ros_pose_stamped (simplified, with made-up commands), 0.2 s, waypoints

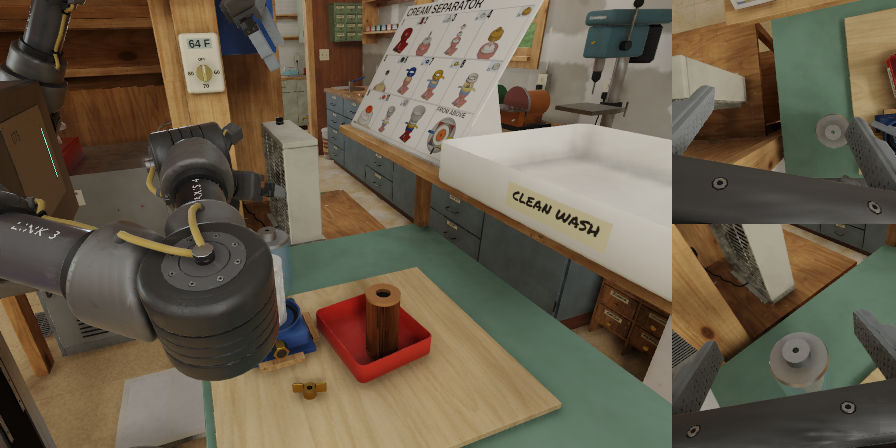R 470 -57 259, 50 75 -44, 83 -56 -1, 110. L 563 25 504, 49 15 -86, -33 -88 -34, 110. Base. Camera 351 -792 521, 34 84 -42, 92 -38 -3
right_pose: {position: {x: 0.4701, y: -0.0574, z: 0.2588}, orientation: {x: -0.751, y: -0.393, z: -0.467, w: 0.252}}
right_gripper: {position: 0.1100}
left_pose: {position: {x: 0.5629, y: 0.0252, z: 0.5044}, orientation: {x: -0.942, y: 0.209, z: -0.230, w: 0.129}}
left_gripper: {position: 0.1100}
base: {forward: 0.0000, left: 0.0000, turn_left: 0.000}

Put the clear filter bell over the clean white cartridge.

right_pose: {position: {x: 0.4733, y: -0.0394, z: 0.2230}, orientation: {x: -0.803, y: -0.363, z: -0.430, w: 0.195}}
left_pose: {position: {x: 0.5625, y: 0.0247, z: 0.5046}, orientation: {x: -0.942, y: 0.209, z: -0.231, w: 0.129}}
